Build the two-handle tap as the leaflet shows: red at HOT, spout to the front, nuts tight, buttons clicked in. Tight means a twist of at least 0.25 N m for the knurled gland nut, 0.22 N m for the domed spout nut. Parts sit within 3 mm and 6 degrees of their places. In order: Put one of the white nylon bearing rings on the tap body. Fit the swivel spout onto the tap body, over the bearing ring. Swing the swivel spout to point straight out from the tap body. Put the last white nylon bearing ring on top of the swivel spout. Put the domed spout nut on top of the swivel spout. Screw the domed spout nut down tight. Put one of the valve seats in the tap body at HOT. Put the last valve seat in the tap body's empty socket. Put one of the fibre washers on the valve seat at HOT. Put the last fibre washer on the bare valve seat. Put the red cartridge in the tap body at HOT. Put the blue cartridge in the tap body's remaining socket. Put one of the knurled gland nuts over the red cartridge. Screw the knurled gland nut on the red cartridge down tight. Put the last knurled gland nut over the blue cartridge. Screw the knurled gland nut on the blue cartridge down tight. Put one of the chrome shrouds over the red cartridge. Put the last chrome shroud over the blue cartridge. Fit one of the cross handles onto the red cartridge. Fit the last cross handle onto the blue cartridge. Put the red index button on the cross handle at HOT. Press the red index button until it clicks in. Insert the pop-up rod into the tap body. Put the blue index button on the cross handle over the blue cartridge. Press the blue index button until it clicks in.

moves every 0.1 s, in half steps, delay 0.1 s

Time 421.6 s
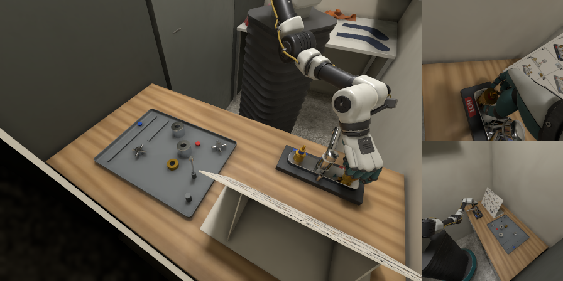C550 R602625327512599502520500402029t510516625i520575625m506545569r490542561l478541556e575577428

Rt488510500i512491500
Rt498511500i502489499
Rt507514500i494487498
Rt509513499i492487496
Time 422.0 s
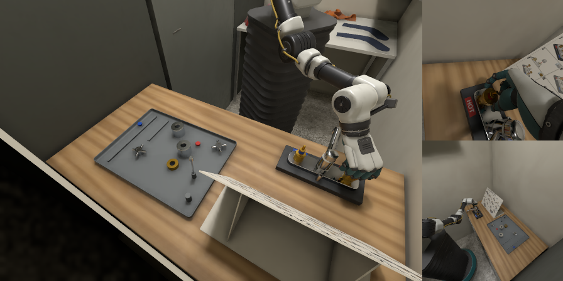C550 R602625327512599502520500402013t495526625i534564625m506545569r490542561l478541556e575577428

Rt511509500i493491497
Rt512508500
Rt513508499i493492497
Rt514508499i492492497
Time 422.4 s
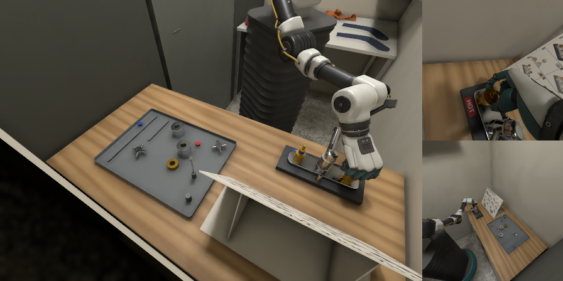C550 R602625327512599502520500402014t498525625i531564625m506545569r490542561l478541556e575577428

Rt515509498i490492497
Rt515510498i490492497
Rt514512497i491490497
Rt512514497i493489497
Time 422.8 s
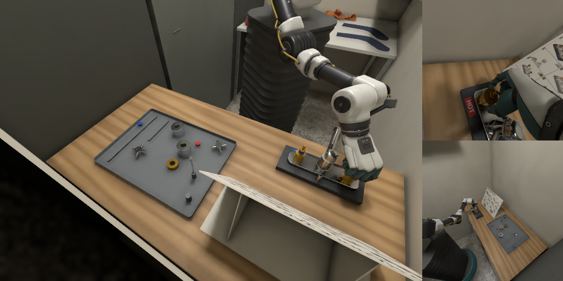C550 R602625327512599502520500402022t508520625i521569625m506545569r490542561l478541556e575577428

R501498504t510514497
Rt504499499i497502500
Rt502496499i499505500
Rt499496500i500505500
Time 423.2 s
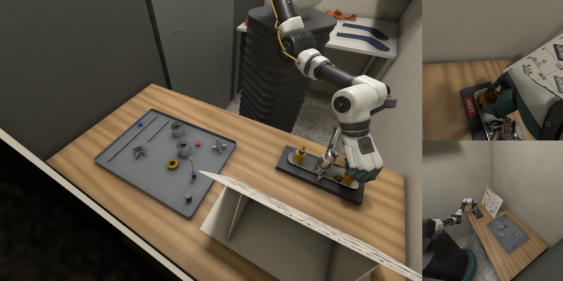C550 R603625327512599502520499402025t517518624i514572625m506545569r490542561l478541556e575577428

Rt492498500i506503500
Rt484502500i515498500
Rt479507500i519493500
Rt484510500i515491500
